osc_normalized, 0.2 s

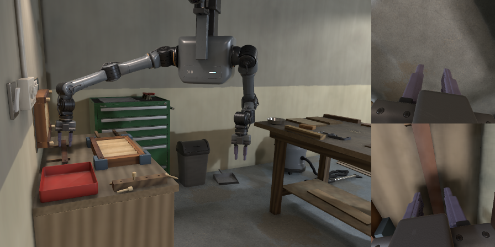R 514 -621 52, 7 -7 -100, 67 -74 10, 40. L 227 260 -8, 11 3 -99, -4 -100 -4, 35. Base. Camera 1668 421 458, -93 -30 -20, -31 95 2

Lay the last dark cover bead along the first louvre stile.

[0.014, -0.025, -0.083, -0.011, 0.008, 0.000, 0.15, 0.000, 0.000, 0.000, 0.000, 0.000, 0.000, 0.27, 0.000, 0.000, 0.000]
